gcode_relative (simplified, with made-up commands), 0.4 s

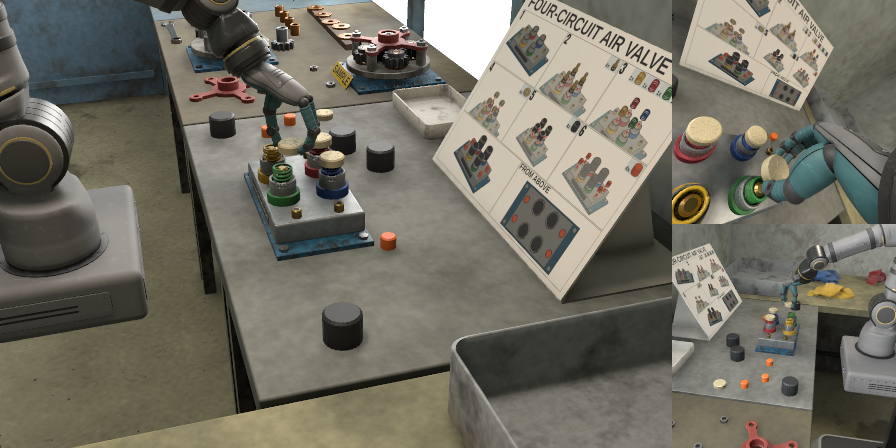R 402 -41 128, 1 1 -100, 72 -69 0, 30, tips 13 16 104, 20 58 106, 5 59 105. Base. Camera 201 -1030 562, 22 84 -49, 96 -27 -2

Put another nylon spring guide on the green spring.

G91 G1 X-5.7 Y2.3 Z-10.7 A0.4 B-0.1 C-2.9 S15.3
